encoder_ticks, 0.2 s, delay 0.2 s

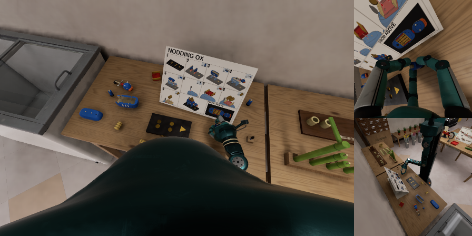R joints 68 -8 110 80 -72 104, 385 -226 62, 70 1 -72, -72 -3 -70, 16, tips 0 -14 150, 15 9 152, -15 9 151. Torso joints 667. Base. Head -5 63. Camera 93 -6 742, 45 -4 -89, -8 -100 0
2821,1953,3303,2954,1234,3229,16,0,-14,150,15,9,152,-15,9,151,667,0,0,2048,1995,2765

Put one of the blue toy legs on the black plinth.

2709,1914,3449,2875,1160,3286,1,0,-12,149,6,3,146,-6,3,146,667,0,0,2048,1995,2765
